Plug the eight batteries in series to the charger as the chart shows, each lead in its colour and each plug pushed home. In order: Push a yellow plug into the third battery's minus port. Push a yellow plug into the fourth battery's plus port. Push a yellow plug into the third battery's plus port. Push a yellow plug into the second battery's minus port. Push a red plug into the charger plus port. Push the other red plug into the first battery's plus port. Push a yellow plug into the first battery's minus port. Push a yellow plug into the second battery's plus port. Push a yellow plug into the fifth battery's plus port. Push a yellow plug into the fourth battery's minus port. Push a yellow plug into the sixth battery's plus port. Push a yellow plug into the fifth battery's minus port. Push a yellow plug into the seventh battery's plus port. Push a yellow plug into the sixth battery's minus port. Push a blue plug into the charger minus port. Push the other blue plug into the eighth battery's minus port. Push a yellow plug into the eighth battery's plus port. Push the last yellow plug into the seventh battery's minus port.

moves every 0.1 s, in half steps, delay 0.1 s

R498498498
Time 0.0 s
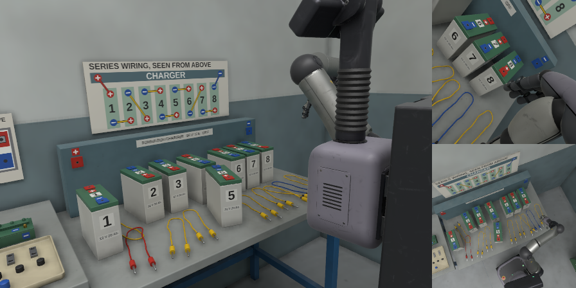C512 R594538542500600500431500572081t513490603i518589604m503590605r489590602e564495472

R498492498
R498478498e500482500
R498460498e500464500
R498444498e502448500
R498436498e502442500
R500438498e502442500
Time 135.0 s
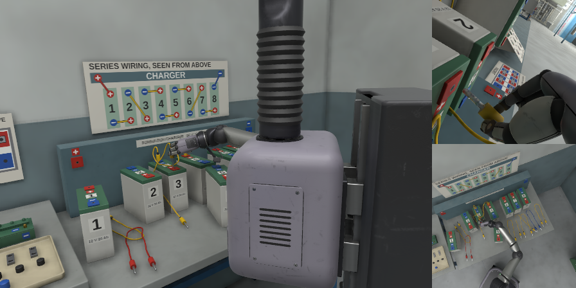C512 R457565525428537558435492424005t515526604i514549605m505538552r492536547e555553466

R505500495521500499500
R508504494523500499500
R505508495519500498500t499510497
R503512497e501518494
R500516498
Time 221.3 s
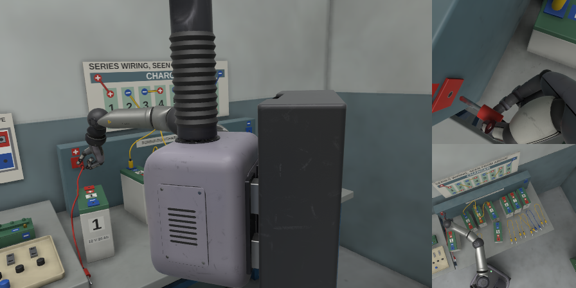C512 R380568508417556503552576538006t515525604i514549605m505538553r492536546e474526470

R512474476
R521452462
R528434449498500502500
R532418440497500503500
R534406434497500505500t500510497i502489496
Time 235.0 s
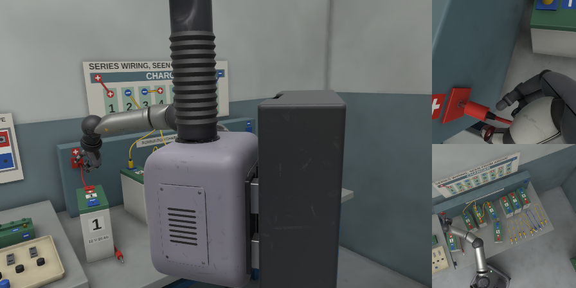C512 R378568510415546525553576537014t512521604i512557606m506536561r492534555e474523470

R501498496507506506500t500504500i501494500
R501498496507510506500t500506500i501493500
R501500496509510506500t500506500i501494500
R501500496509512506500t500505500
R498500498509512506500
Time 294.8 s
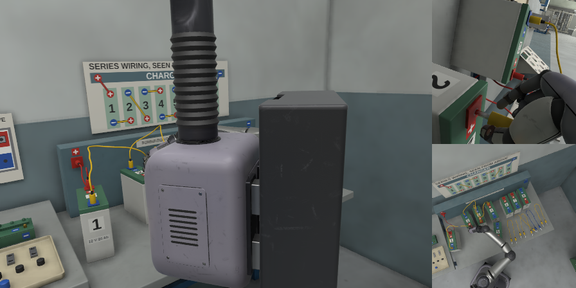C512 R440572504442565548436500423017t513519604i513560605m506536560r492534554e540545462

Rr500500501
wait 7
R496498499498500498500
R493498503497500495500
R491494504495500493500
R491488502494500490500
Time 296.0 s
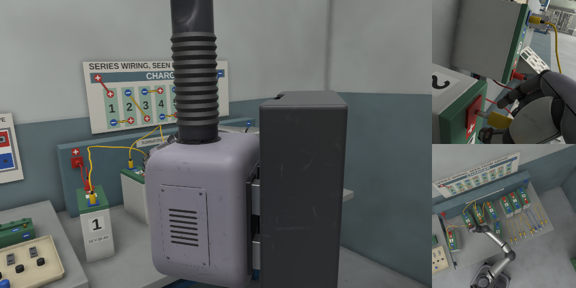C512 R440572504442566548436500423018t513518605i513560605m506537562r492534555e540545462

R494472501492500490500
R496454499492500490500
R498454500494500492500
R498468500
hold
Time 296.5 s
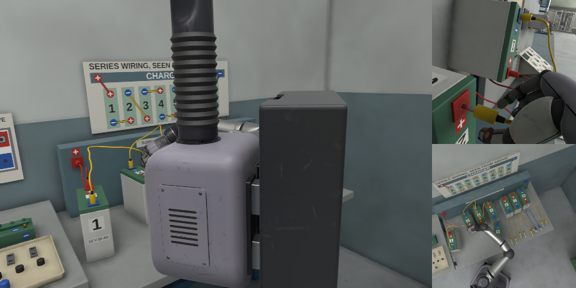C512 R439566505446572544436500423018t513518605i513560605m506537562r492534555e536542465

hold
hold
R498498498
Rt500502500i500499500
R497498497498500498500t500506500i500495500
R494498499495498493500
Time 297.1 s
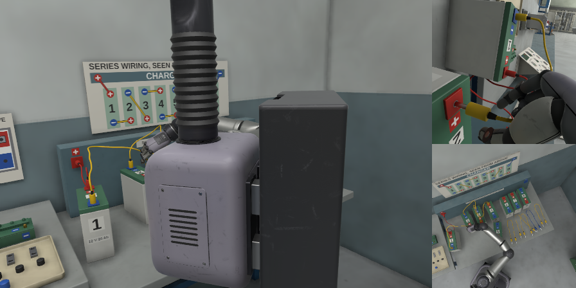C512 R439565505447573544436500423017t513519605i513560605m506537562r492534555e536542465

R492498498494498490500t500505500i500495500
R494498499492500490500t499505500i500495500
R496498499494500492500t499505500i500495500
R498498500494500492500t500505500i501495500
R498500500494500492500t500505500i501495500
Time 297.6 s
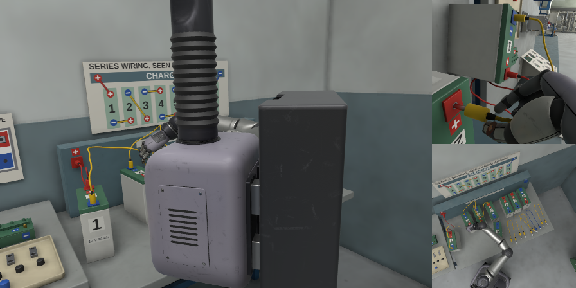C512 R438565505451577540437500423005t512527605i513552605m506537562r492534555e533541467

R498502498t500502499i500498499
R498508498497500495500t501507498i501494498r500500499
R498514498t501511497i501490497m500500497r500500497
R500522498t501511497
R500532498
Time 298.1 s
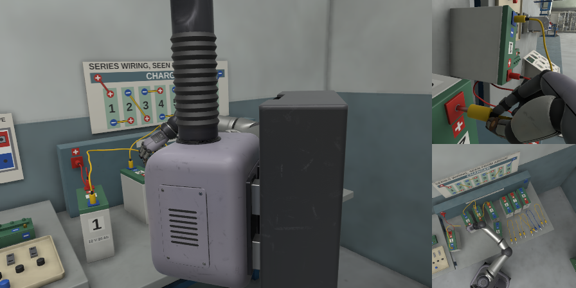C512 R438566505453580538437500423000t511532604i514547605m506537560r492534554e532540468

R502538500t503510496i502490496m500500497r500500498
R502542502r500500498
R501546504m500500497r500500498
R497542503t504511497m500500497r500500498
R500538500
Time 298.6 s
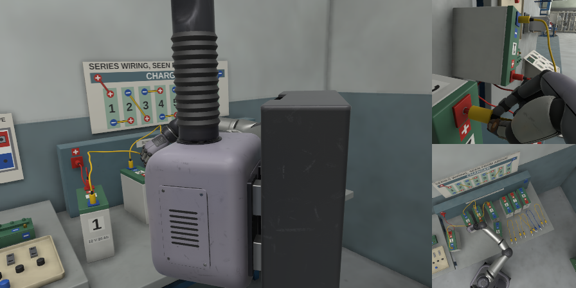C512 R438569505453579538437500423000t510531604i514545604m506537556r492534551e532541467

Rm500500498r500500498
hold
Rm500501498r500501498
hold
hold
R500504500t504511497i501493498
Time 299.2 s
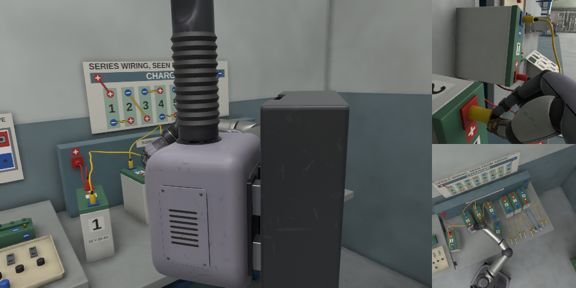C512 R438571505453579538436500423000t510531604i514545604m506538553r492535548e533541467

R503488497t503502499i500501500m500500502r500500502
R513458489t503489500i499514501m499499506r500499505
R525428473497500497500t503482500i499520501
R539412447484506488500t501481500i499519501m500499507r500499505
R546418424469510474500t500488500i499511500r500500504
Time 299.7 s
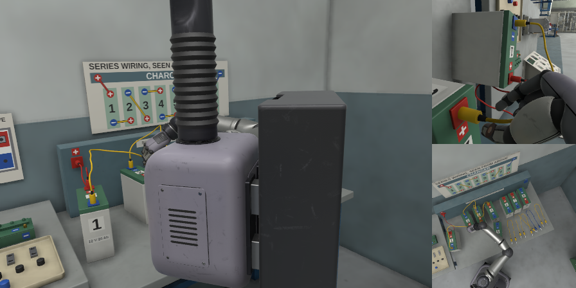C512 R441564503454581537437500423017t513520604i513560605m505537558r492534552e534541466

R541440409453516463500t500495500
R533460401443518454500t500499500i500501500
R520476392435520450500
R507484387434522448500
R494490382432522448500
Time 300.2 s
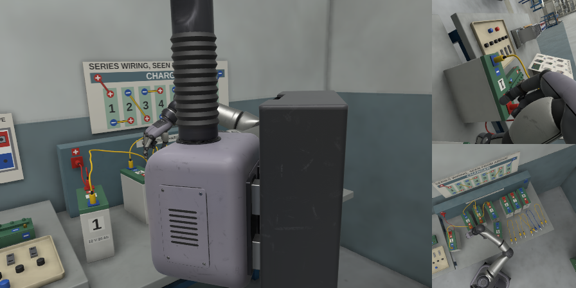C512 R449555483481598510427492432028t513512604i512567605m506537562r492534555e534540466

R483494377432522448500
R472498373432520448500
R462502368434520448500
R451508366436520448500
R442510366437520451500
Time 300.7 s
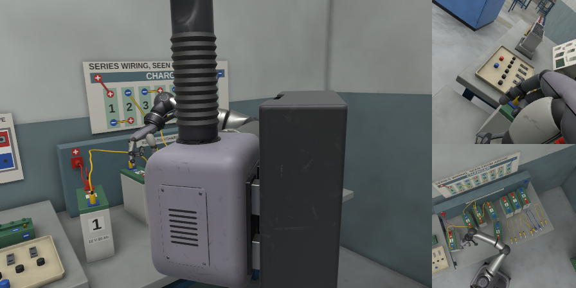C512 R445554457514593465415493447028t513512604i513567605m506537562r492534555e527537470

R445512381446518459500
R454510403456516467500
R469506438472510479500
R485504468484506488500
hold
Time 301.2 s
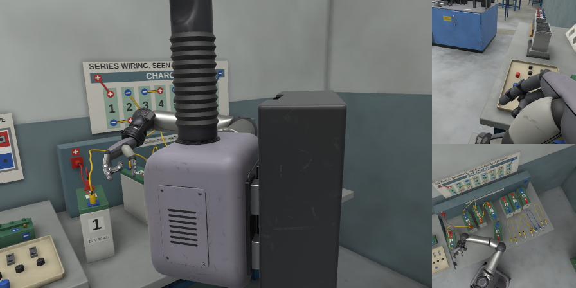C512 R437555436530571437410500457028t513512604i513567605m506537562r492534555e517536473

R497500495
hold
hold
hold
B498497500
B494492500
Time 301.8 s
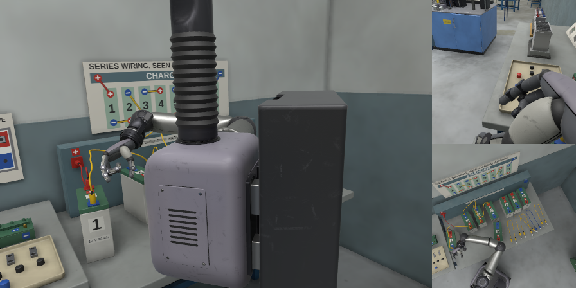C512 R436555435530570435409500458028t513512604i513567605m506537562r492534555e517536474

B490486500
B486480500
B482474500
B478469500
B474465500
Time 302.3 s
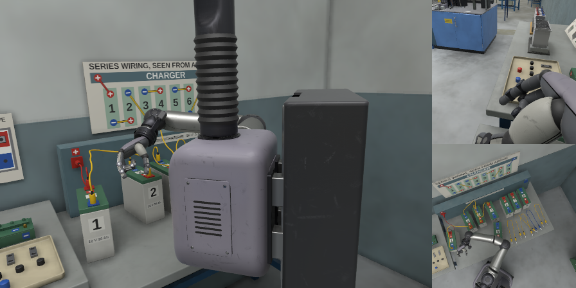C512 R446555443530570435409500458028t513512604i513567605m506537562r492534555e525536480

B471460500
B468456500
B466452500
B464449500
B462447500
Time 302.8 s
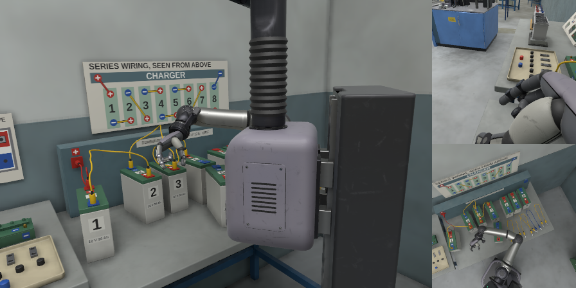C512 R470555460530570435409500458028t513512604i513567605m506537562r492534555e548536496

B460445500
B459443500
B458442500
B458442500
B458442500
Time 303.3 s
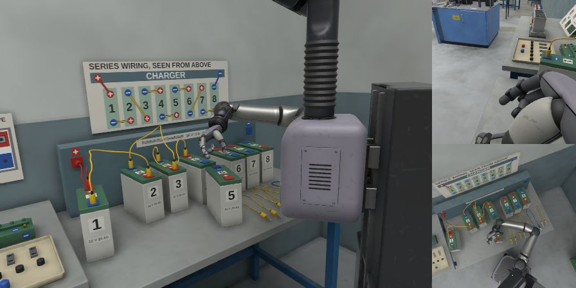C512 R501555482530570435409500458028t513512604i513567605m506537562r492534555e578536518

B459442500
B460444500
B461447500
B463449500
B466452500
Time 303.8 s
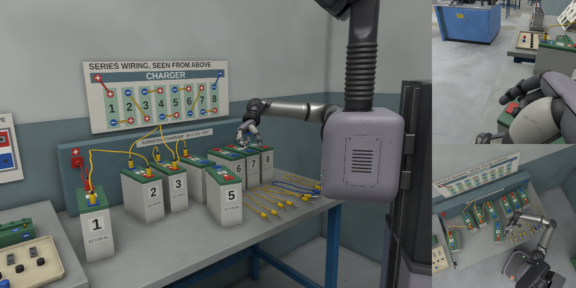C512 R531555505530570435409500458028t513512604i513567605m506537562r492534555e609536541

B468456500
B471460500
B475464500
B478469500
B481474500
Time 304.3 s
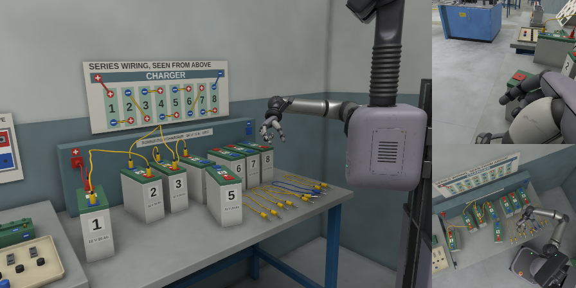C512 R554555521530570435409500458028t513512604i513567605m506537562r492534555e632536558

B485480500
B490486500
B494491500
hold
hold
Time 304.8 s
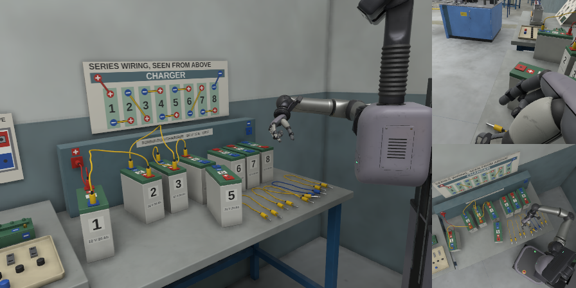C512 R562555527530570435409500458028t513512604i513567605m506537562r492534555e642536565

hold
hold
hold
R490518490
R478540479
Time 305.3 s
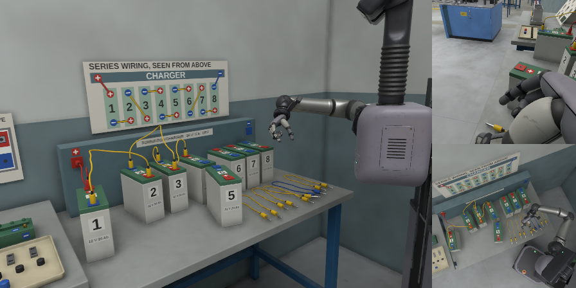C512 R562555527530570435409500458028t513512604i513567605m506537562r492534555e642536565

R461570462
R449594452
R443610444
R438618441
R436622440
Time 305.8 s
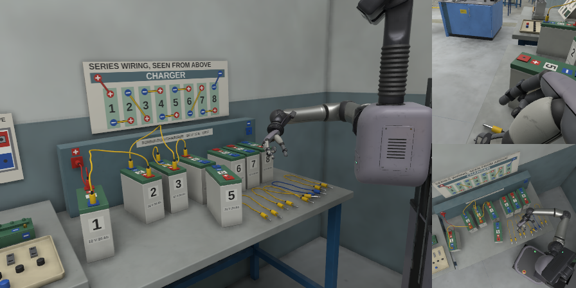C512 R553571519531569435409500458028t513512604i513567605m506537562r492534555e635537567

R436624438
R440626441
R443628444e412544490
R456624457e427548487
R472616471502500502500e444550485
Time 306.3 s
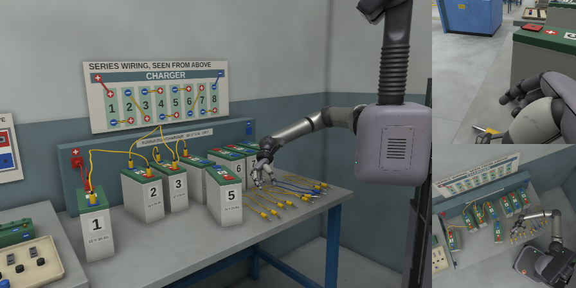C512 R541596508531569435409501458028t513512604i513567605m506537562r492534555e617542567

R487594485e466540488
R496570491e480534489
R499542496e491520494
hold
hold
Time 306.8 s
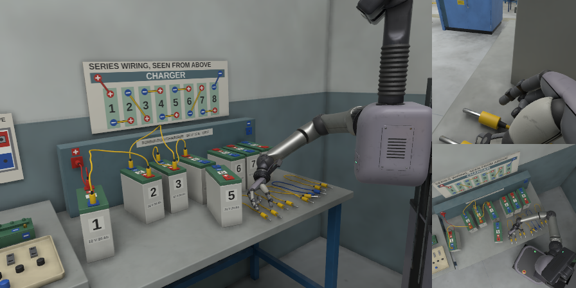C512 R539612505530570435409500458028t513512604i513567605m506537562r492534555e609550564

hold
hold
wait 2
R495512487502502500500t500505500i500495500
R489526477
R489530477504502501500t500505500i500495500
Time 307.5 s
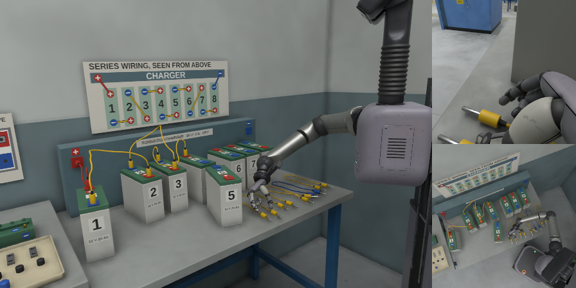C512 R538614505530570435409500458025t513514604i513565606m506537562r492534555e609551564

R493526486t500504500i500494500
R497516493t500504500i500494500
R500508498500500500500t500504500i500494500
Rt500504500i500494500
Rt500504500i500494500
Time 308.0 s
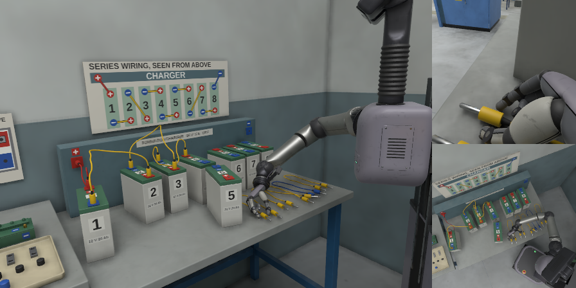C512 R537618503529571436409500459015t513520604i513557606m506537562r492534555e606553563

Rt500504500i501494500
Rt500504500i501494500
Rt500504500i501494500
Rt500505500i501494500
R500498498t500505499i501494498
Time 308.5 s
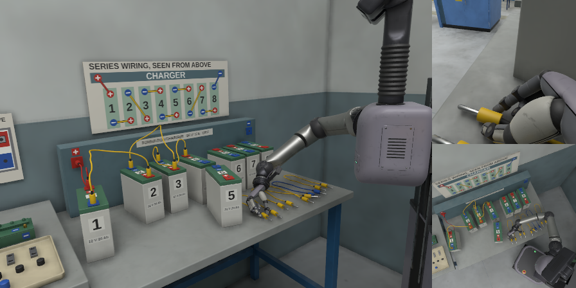C512 R537618503529571436409500459007t513524605i513550606m506537562r492534555e606553563

R500494498t501513496i502486494m500500498r500500498
R501482496t502521492i504479489m500500497
R502466492t502523491i504479489r500500497
R503438486503498503500t502524491i504478490m500500497
R504410480507494506500r500500498
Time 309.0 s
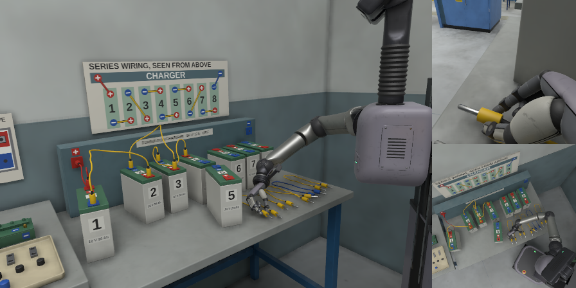C512 R537615502529571436409500458005t513525604i513548605m506537559r492534553e606552563

R505384468518484512500m500500497r500500498
R506370456530474519500t503523491i504477489r500500498e500430508
R503376449541466528500
R499390449550462534500t504523491m500500498r500500498
R490404455555460539500
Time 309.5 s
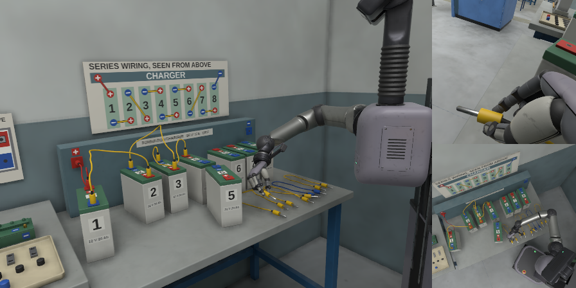C512 R538593496528584453416498446004t512526604i514548606m506537556r492534550e607540565

R480414461556462543500
R472420469555466545500m500501498r500501498
R465426474555468547500e460438477
R458430478554472551500e465442476
R453436479553476555500e465444472
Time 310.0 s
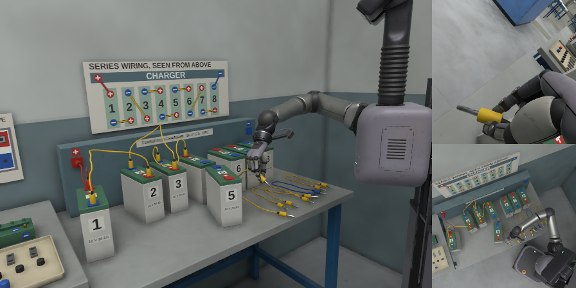C512 R532577490506600494433500426005t512526604i514548606m506538553r492535548e599526562

R447442480552478559500i504478489r500501499e469448473
R445448481549480563500
R443452481545480564500
R442458483541482565500
R442472493536484559500
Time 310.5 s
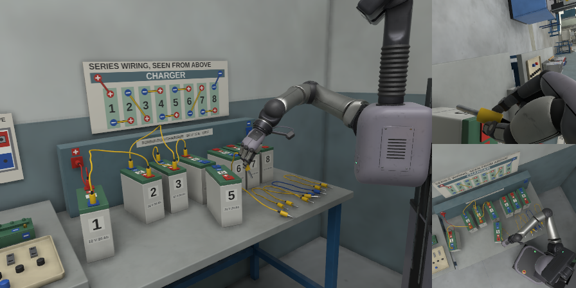C512 R520566488464590525444501417005t512526604i514548606m506538553r492536547e592516556

R441484507529488552500
R448498521521492535500
R459506526512494521500
R477508521
hold
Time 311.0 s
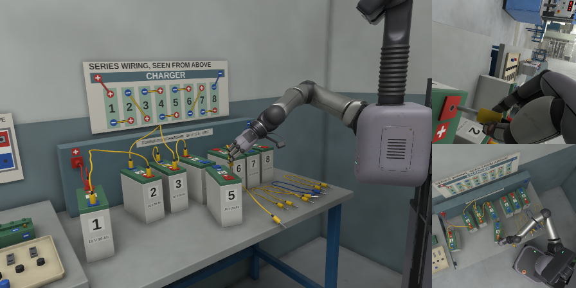C512 R509563491439571535450500413005t513526604i514548606m506538553r492536547e590515554

R497502503
hold
hold
R497492503500492500500e510504509
R493484511498480500500
R490474518498466500500t505523491
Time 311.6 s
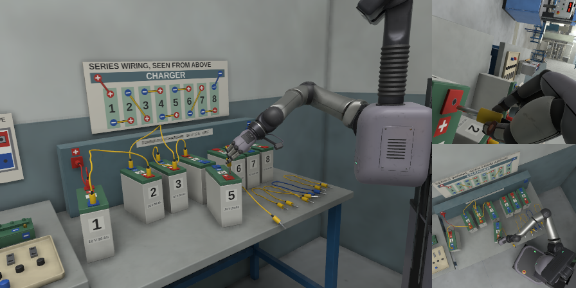C512 R508564492438571535451500413005t513526604i514548606m506538553r492536547e590516555

R488468524496454501500
R489470522495448503500e533496516
R490476516495444505500e522524519
R498496502495446505500
R507516487495448503500t501523491i504478490
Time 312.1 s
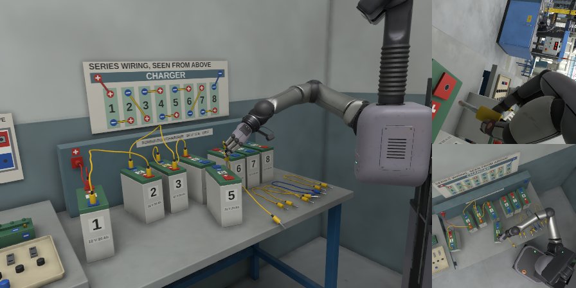C512 R506559496431571514479499402005t516525605i514547606m506538553r492536547e596516558

R513526478495456503500
R515526479495466503500
R512518484498478502500t499523491
hold
hold
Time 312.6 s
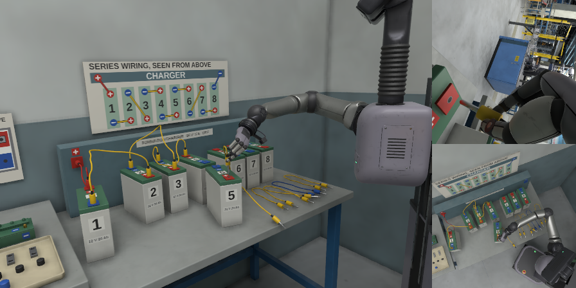C512 R508563493429570492507495400005t516526604i513548606m506538553r492536547e596526560

hold
hold
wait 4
R503498497
Rt499522491i505477488
hold
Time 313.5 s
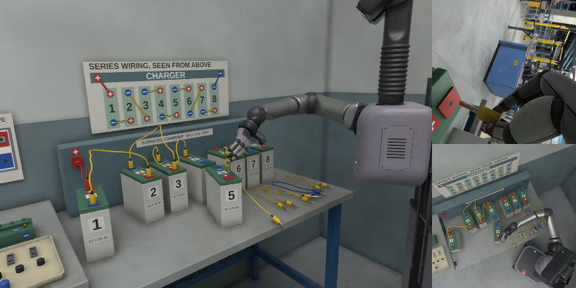C512 R508564492430570490509495401005t515526604i513548606m506538553r492536547e596527560

hold
hold
hold
hold
R500504498506500501500
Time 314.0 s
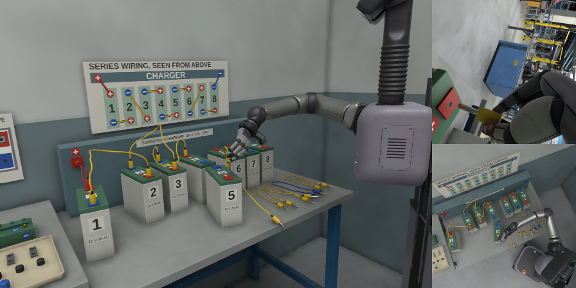C512 R508564492430570490509495401005t513525604i513547605m506538553r492536547e596527560

R500510498510500502500
R500516498
R500518498
R502518498
R502518498
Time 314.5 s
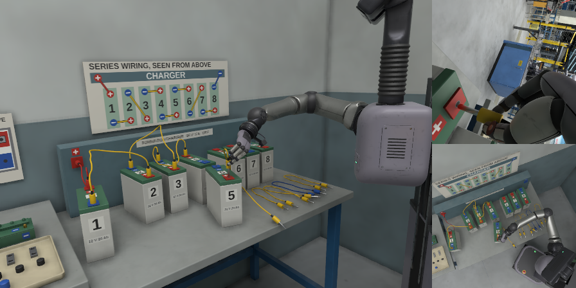C512 R508566492429570493509500400005t513525604i513547605m506538553r492536547e595526560

R503518497
R501524496
R500524498
R500524498
hold
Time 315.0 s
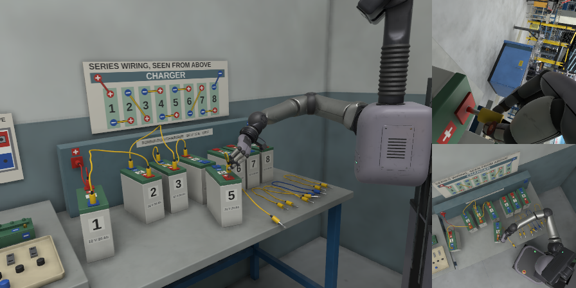C512 R508570492429570493509499400005t512526604i513548605m506538553r492536547e595527560

R498514500
hold
hold
hold
hold
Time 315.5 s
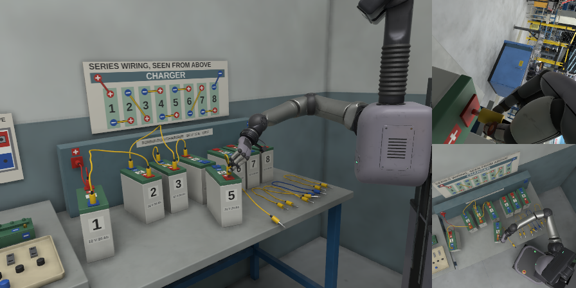C512 R508571492428569493509499400005t512526604i513548605m506538553r492536547e595528560

Rt503522492i504479490
R500504500501500496500t501511497i502489496
R498502500502500492500t500499500i500501500
R498496502502500490500t500498500i500501500
R496488501502500490500t501497500i500502500
R496474501502500490500t501496500i500503500
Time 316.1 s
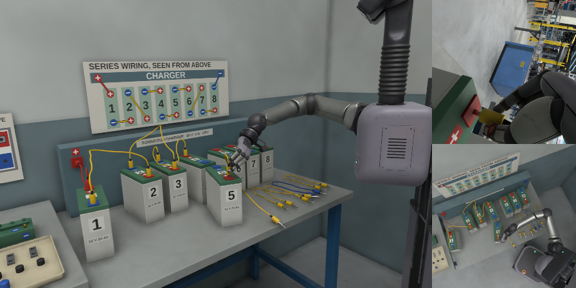C512 R508571492430572493509500400008t511524604i513550606m506538553r492536547e594528560

R498464500502500490500t500495500i499507499m500499502r500499502
R500468498502500492500t500498500i499508499m500499503r500498505
Ri500505499m500499506r500498507
Rt501501500i500502500m499500504
Rm499500505r500500504
